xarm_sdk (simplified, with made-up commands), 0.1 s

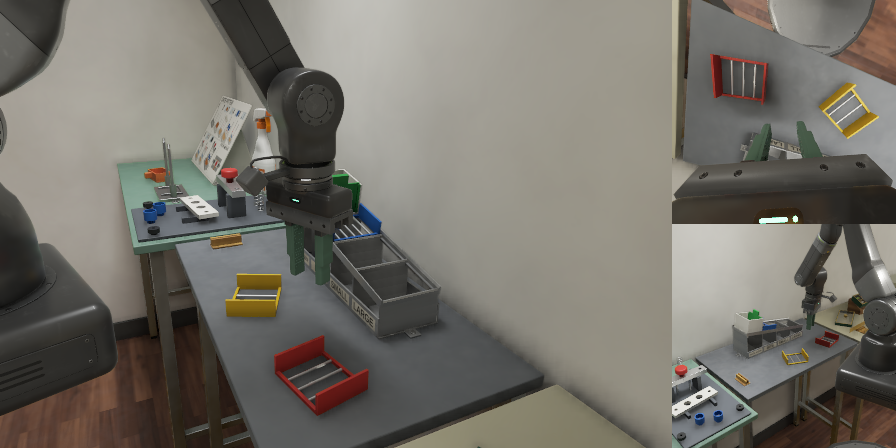R 412 -171 107, 3 1 -100, -15 99 1, 36. Base. Camera 44 -622 381, 64 69 -34, 74 -67 1
arm.set_servo_cartesian([411.8, -171.2, 106.6, 179.6, 1.9, -171.2])
arm.set_gripper_position(275)
base.move(0.0, 0.0, 0.0)

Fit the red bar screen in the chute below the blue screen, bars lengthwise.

arm.set_servo_cartesian([378.2, -198.4, 86.0, 180.1, 0.3, -182.7])
base.move(-0.1, -0.1, 0.0)
